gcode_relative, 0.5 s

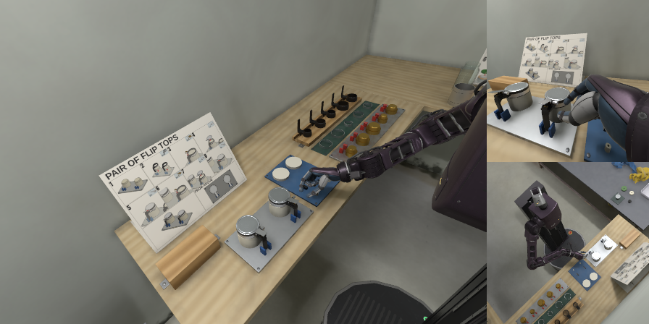R 410 6 902, 22 71 -67, 97 -8 24, 7, tips 12 26 105, 13 54 105, 5 36 62, -8 34 55, -18 33 49. Base. Camera 150 488 1512, 56 -51 -65, -74 -66 -12

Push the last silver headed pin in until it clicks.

G91 G1 X1.3 Y-11.0 Z9.4 A0.0 B0.0 C0.0 S22.6
M100 (thumb) 0.0 -13.2 0.0
M100 (index) 0.6 12.4 0.2
M100 (base) 0.0 -0.3 0.0
